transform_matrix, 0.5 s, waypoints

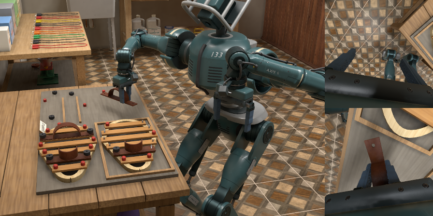R 246 -362 96, 0 -1 -100, 99 11 0, 31. L 380 342 274, 0 0 -100, 0 -100 0, 110. Base. Camera 1371 1055 855, -63 -66 -41, -72 69 0
right matrix: -0.111 0.994 0.002 0.246 0.994 0.111 -0.010 -0.362 -0.010 0.001 -1.000 0.096; gripper: 0.031
left matrix: 1.000 0.000 0.003 0.380 0.000 -1.000 -0.002 0.342 0.003 0.002 -1.000 0.274; gripper: 0.110
base: 0.000 0.000 0.000

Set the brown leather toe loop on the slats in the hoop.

right matrix: -0.729 0.685 0.001 0.311 0.685 0.729 -0.001 -0.229 -0.001 0.000 -1.000 0.094; gripper: 0.026
left matrix: 1.000 0.000 0.003 0.380 0.000 -1.000 -0.003 0.342 0.003 0.003 -1.000 0.274
